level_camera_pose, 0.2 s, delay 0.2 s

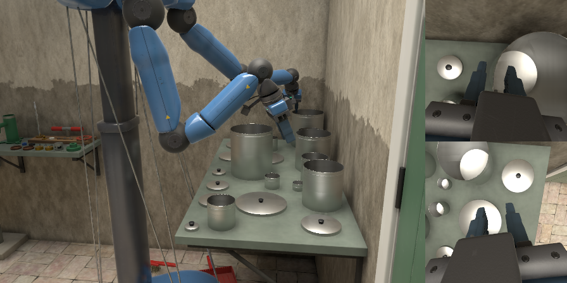R 225 307 1093, 40 91 4, 10 0 -99, 30. L 415 390 1917, 16 85 50, 96 -1 -30, 30. Base. Camera 584, -1 28 96, 100 3 0
R556577523540591504510500401030 L604597729516585550596499470030 B500500500

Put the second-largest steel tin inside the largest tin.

L604601729516585550596499470030
